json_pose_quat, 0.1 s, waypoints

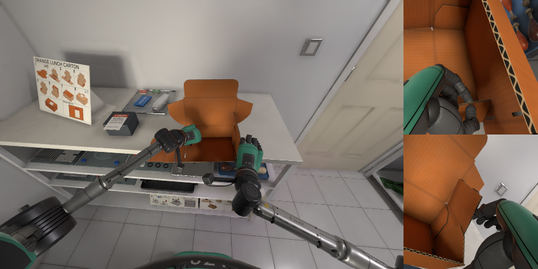R 441 -124 992, 63 -15 -76, 74 -17 65, 91, tips 15 -6 124, 21 101 126, 4 99 125, -12 100 122, -28 98 105. L 552 87 935, 61 27 -75, -42 91 -1, 0, tips 17 -40 107, 19 -54 108, 6 -46 61, -10 -43 56, -22 -42 51. Base. Head 3 43. Camera 93 5 1426, 71 4 -70, 6 -100 0
{"right": {"position": [0.441, -0.124, 0.992], "rotation": [0.272, 0.736, 0.582, 0.214], "gripper": 0.091, "thumb": [0.015, -0.006, 0.124], "index": [0.021, 0.101, 0.126], "middle": [0.004, 0.099, 0.125], "ring": [-0.012, 0.100, 0.122], "little": [-0.028, 0.098, 0.105]}, "left": {"position": [0.552, 0.087, 0.935], "rotation": [0.350, -0.200, 0.912, 0.072], "gripper": 0.000, "thumb": [0.017, -0.040, 0.107], "index": [0.019, -0.054, 0.108], "middle": [0.006, -0.046, 0.061], "ring": [-0.010, -0.043, 0.056], "little": [-0.022, -0.042, 0.051]}, "base": [0.000, 0.000, 0.000], "head": [0.058, 0.752]}

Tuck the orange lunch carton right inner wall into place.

{"right": {"position": [0.443, -0.124, 0.992], "rotation": [0.272, 0.735, 0.583, 0.214], "gripper": 0.090, "thumb": [0.015, -0.005, 0.124], "index": [0.022, 0.100, 0.126], "middle": [0.003, 0.098, 0.126], "little": [-0.027, 0.100, 0.105]}, "left": {"position": [0.553, 0.087, 0.927], "rotation": [0.347, -0.204, 0.913, 0.071], "thumb": [0.023, -0.059, 0.094], "index": [0.023, -0.039, 0.096], "middle": [0.006, -0.044, 0.063], "little": [-0.021, -0.041, 0.051]}, "head": [0.048, 0.746]}
